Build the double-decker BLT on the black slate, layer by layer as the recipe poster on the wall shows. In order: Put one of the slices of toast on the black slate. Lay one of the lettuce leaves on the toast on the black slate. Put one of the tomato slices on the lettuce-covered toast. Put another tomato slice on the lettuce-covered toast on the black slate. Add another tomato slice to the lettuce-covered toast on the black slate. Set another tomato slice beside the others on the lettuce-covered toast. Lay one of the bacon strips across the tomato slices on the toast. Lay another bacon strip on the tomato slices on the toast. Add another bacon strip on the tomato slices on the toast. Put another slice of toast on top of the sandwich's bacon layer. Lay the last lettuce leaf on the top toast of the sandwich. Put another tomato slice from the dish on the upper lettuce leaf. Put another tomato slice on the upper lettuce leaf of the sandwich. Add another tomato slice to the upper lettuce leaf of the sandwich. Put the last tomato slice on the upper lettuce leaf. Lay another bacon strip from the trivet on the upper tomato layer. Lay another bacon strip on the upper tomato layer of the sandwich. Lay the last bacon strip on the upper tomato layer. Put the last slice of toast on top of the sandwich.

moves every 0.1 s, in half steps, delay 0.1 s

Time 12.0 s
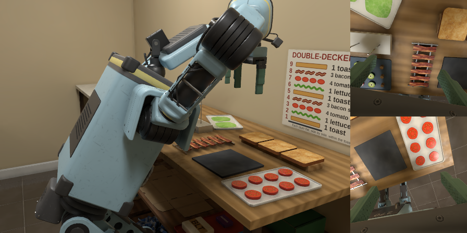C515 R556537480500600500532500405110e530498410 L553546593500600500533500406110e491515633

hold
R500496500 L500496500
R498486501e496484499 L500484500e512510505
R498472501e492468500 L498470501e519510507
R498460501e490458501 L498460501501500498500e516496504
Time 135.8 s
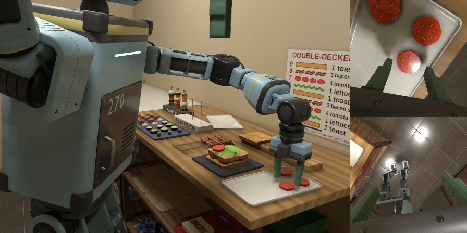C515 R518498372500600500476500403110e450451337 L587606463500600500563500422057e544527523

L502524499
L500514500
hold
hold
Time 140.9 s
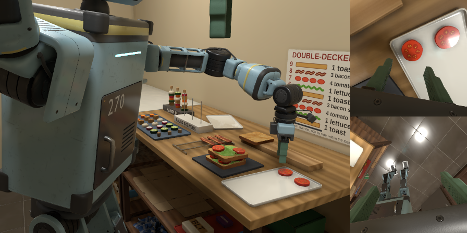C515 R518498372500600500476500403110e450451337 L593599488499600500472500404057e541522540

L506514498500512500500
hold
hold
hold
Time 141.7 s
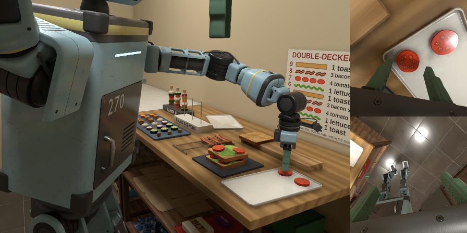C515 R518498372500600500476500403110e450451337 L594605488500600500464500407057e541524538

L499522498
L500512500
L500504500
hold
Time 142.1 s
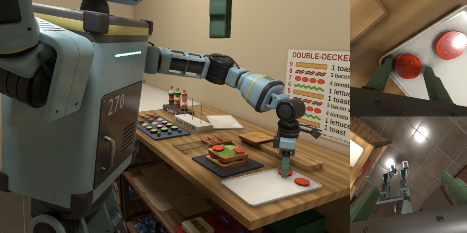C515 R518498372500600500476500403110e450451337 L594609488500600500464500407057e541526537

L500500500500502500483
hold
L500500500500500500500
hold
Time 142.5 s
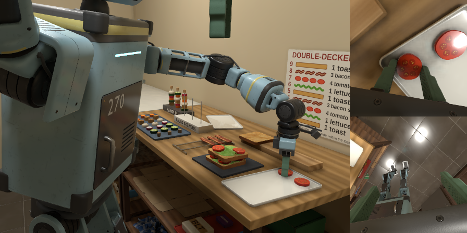C515 R518498372500600500476500403110e450451337 L594609488500600500464500407042e541526537

hold
hold
L498476501
L493452504
L477434520500498500500
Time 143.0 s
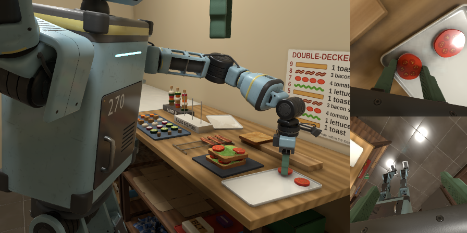C515 R518498372500600500476500403110e450451337 L594606488500600500464500407042e541525538

L455434537500498500500
L442442549500498500500e465460579
L431456556e457466580
L426466560e449478580
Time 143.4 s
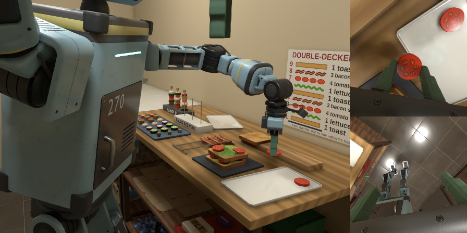C515 R518498372500600500476500403110e450451337 L581592498501600500465500406041e534516556

L426472560500498500500e444484577
L422482561
L422486561501498502500
L424494560
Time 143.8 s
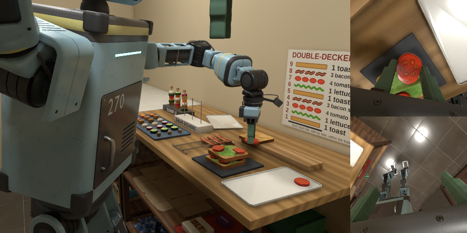C515 R518498372500600500476500403110e450451337 L567588510501600500466500406041e524514569

L429506557
L446522543501498502500
L468528526
L486520510
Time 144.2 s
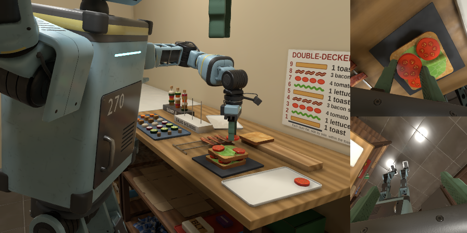C515 R518498372500600500476500403110e450451337 L554590520500600500467500406041e511515581

hold
hold
L500500500
L500502500
L501510502
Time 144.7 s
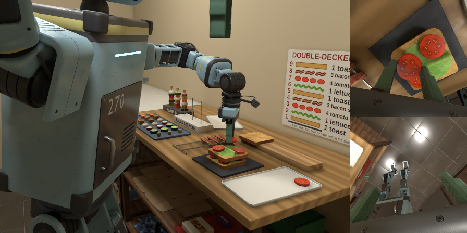C515 R518498372500600500476500403110e450451337 L553592521500600500467500406041e509516582

L501520502
L501524502
L502522499498498499500
L500516500
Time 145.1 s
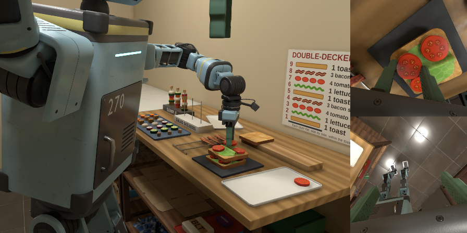C515 R518498372500600500476500403110e450451337 L553596521500600500467500405041e510517581

L500510500500500500512
hold
hold
hold
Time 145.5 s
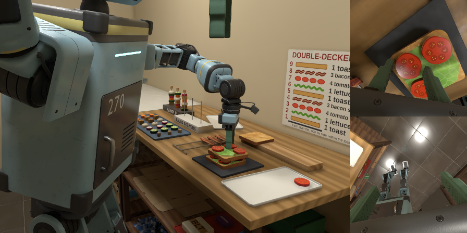C515 R518498372500600500476500403110e450451337 L553598521500600500468500405053e510517581

hold
hold
L501478498
L508458491500500500504e505482496
L531464465500502500500
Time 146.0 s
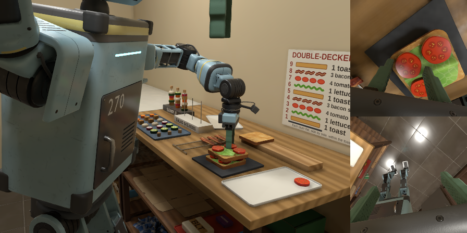C515 R518498372500600500476500403110e450451337 L553596521500600500468500405053e510517581

L557484441
L570498429
L571504424500502500500
L568506427500502500500
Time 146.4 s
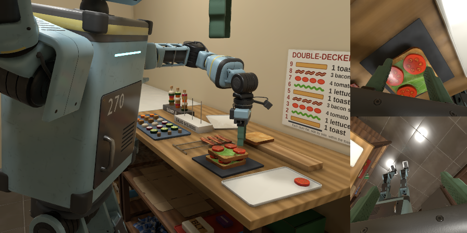C515 R518498372500600500476500403110e450451337 L566591508500600500467500406057e525515568

L566508428
L568510427500502500500e556504416
L570512427e551506412
L572514428e544512410
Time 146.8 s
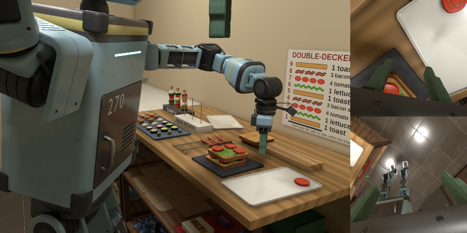C515 R518498372500600500476500403110e450451337 L580593492499600500465500406057e538517549

L568516429499502498500
L567520430
L563524433
L548528450500502500500
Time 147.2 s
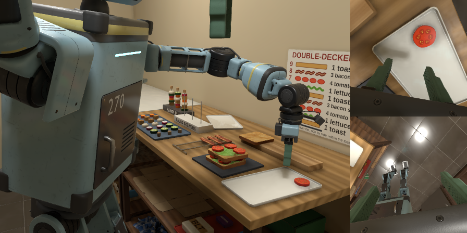C515 R518498372500600500476500403110e450451337 L595597476500600500464500407057e544522528

L532528467
L517518487
hold
hold
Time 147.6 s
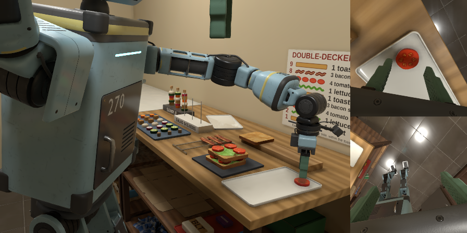C515 R518498372500600500476500403110e450451337 L601601470499600500464500407057e545525519

hold
L500516500
L501530502501500498500
L501536502
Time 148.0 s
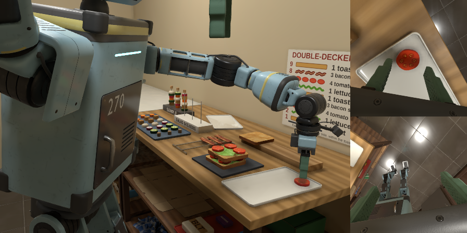C515 R518498372500600500476500403110e450451337 L601604470500600500464500407057e545527519

L502530501
L500522500
L500512500
L500506500
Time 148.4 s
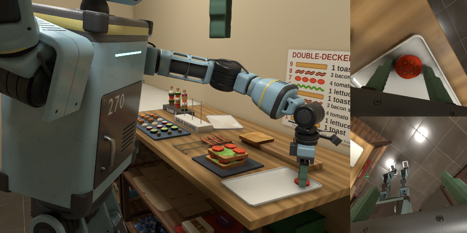C515 R518498372500600500476500403110e450451337 L601609470501600500464501407057e544530517

hold
hold
L500500500500500500483
hold
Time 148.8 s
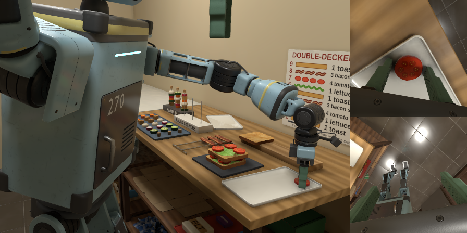C515 R518498372500600500476500403110e450451337 L601610470501600500464501407054e544530517

hold
hold
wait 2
L493476504e503478516
L482452510e503462539
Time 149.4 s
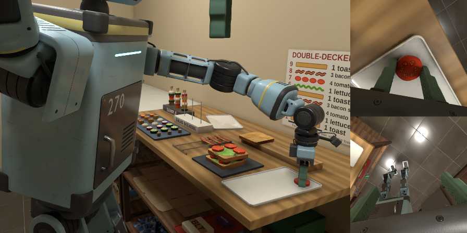C515 R518498372500600500476500403110e450451337 L601610470501600500464501407042e544530517

L460446527500498500500e497458572
L431460542e487462594
L417466550498498501500e478466601
L412468554e471470599
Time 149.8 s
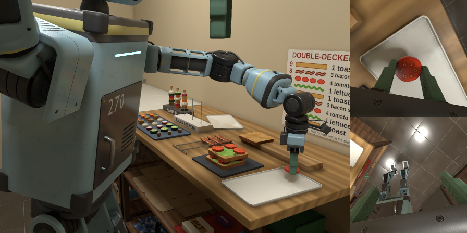C515 R518498371500600500476500403110e450451337 L592600475501600501464501407042e544522531

L410476554501498502500e465478592
L410478554501498502500e461482585
L412478554e455484580
L410482556501498502500e450488578
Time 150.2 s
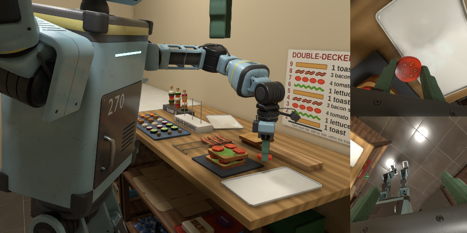C515 R518498372500600500476500403110e450451337 L571594489501600500466500406042e534515556

L410486556e447492574
L412488554501498502500e446494569
L427496543
L449504530
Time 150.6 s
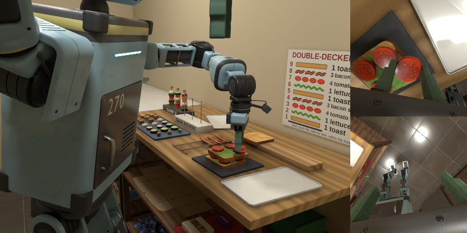C515 R518498372500600500476500403110e450451337 L554591499500600500467500406042e525514568

L472506517
L492504507
hold
hold
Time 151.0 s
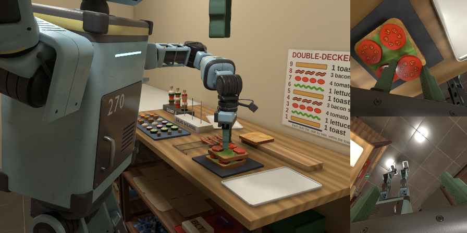C515 R518498372500600500476500403110e450451337 L547592504500600500467500406042e520515573

L500510500498498501500
L501520502
L502524501
L502522499
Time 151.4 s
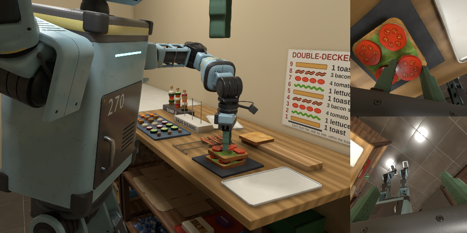C515 R518498372500600500476500403110e450451337 L547594504500600500468500405042e520516573

L500516500
L500510500500498500511
hold
L500502500500500500500
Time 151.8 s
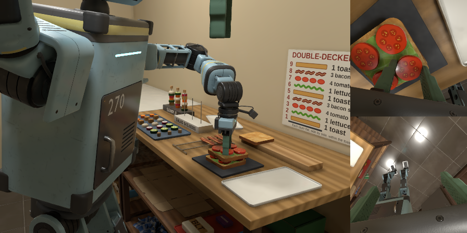C515 R518498372500600500476500403110e450451337 L547598504500600500469500405048e520517573

hold
hold
hold
L500476500500498500500
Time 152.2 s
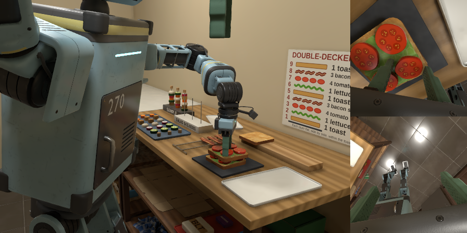C515 R518498372500600500476500403110e450451337 L547598504500600500468500405053e520517573

L499454504500494500540
L495450526500484500540
L491460553500472500540
L486472577500468500536
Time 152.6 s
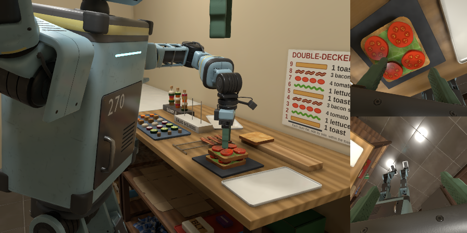C515 R518498371500600500476500403110e450451337 L546588510500600499480499402088e514515578

L482486593500468500500
L483498597500470500500
L483506597500472500500
L483512597502472501500
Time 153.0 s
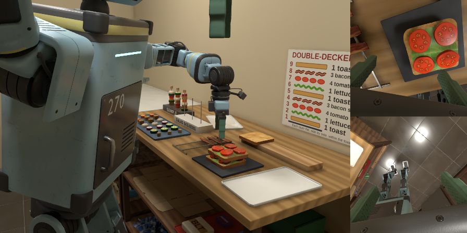C515 R518498372500600500476500403110e450451337 L543587531500600499503499400110e494515590

L483516595502472501500
L483522595500470500500
L485528594500470500500e428508518
L484540586502470499500
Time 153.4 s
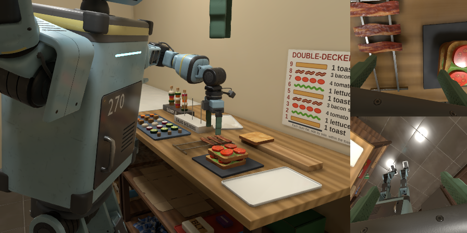C515 R518498372500600500476500403110e450451337 L539592552500600499526500403110e477516595

L488546572502470499500
L492546548500474500500
L497536524500480500500
L498520507
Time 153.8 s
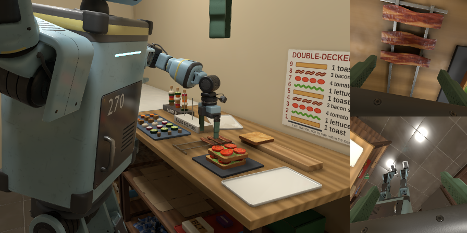C515 R518498372500600500476500403110e450451337 L537601563500600500544500410110e472517595

L500506500
hold
L500500500
L500502500
L498510501500498500500
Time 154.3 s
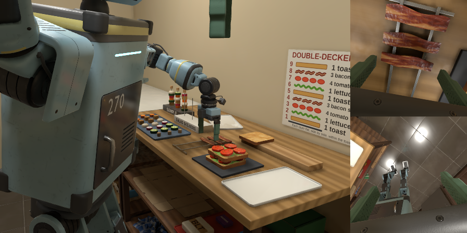C515 R518498372500600500476500403110e450451337 L537602563500600500545500410110e473516595

L496518501
L496522501
L499524498
L499522498
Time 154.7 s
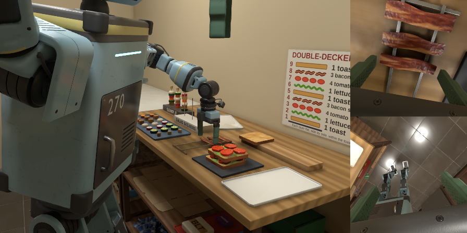C515 R518498372500600500476500403110e450451337 L536606563500600500545500411110e475516595

L500516500
L501510502
L500506500
hold
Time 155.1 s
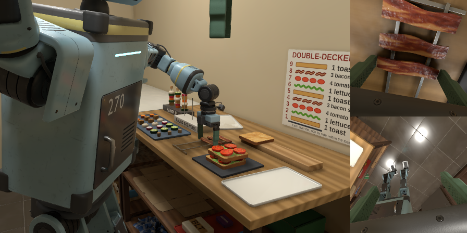C515 R518498372500600500476500403110e450451337 L536609564500600500545500411110e476517595

hold
L500500500500500500490
hold
hold
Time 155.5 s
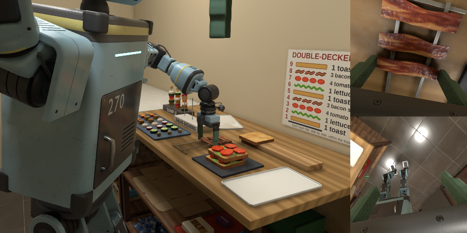C515 R518498372500600500476500403110e450451337 L536609563500600500545500411103e476517595

hold
hold
hold
L501474498
L502448491
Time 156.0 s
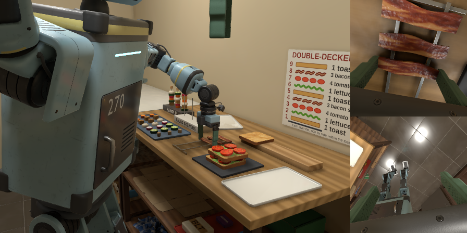C515 R518498372500600500476500403110e450451337 L536607563500600500545500411101e475516595

L503436468e486504502
L505436442
L510444422
L513456411
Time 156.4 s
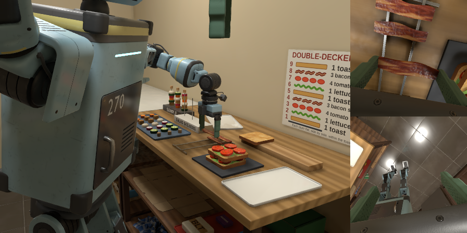C515 R518498372500600500476500403110e450451337 L537593552500600500545500411101e476517595

L513466406500502500500
L513472404
L510480403
L512486400
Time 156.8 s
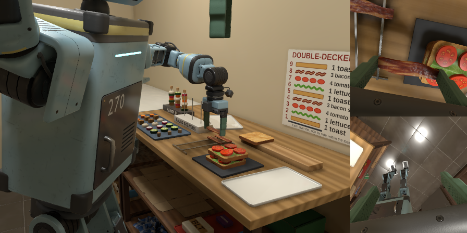C515 R518498372500600500476500403110e450451337 L540587531500600500545500411101e493515590

L512496402e595488455
L512506407
L509520433
L504528459498502501500
